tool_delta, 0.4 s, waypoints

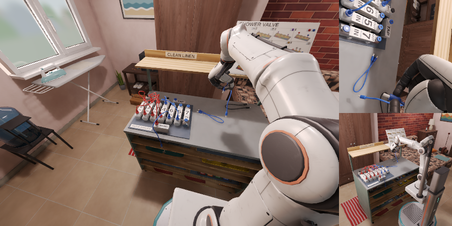R 323 348 568, 64 76 1, -45 37 82, 0, tips 25 52 154, 26 79 156, 9 64 89, -14 61 79, -32 60 72. Base. Head 14 43. Camera 1541, 0 69 73, 100 0 0

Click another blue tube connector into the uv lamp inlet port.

R502500501500500500501t504524487i505477485m500500500r500500500l501500499 B500500500
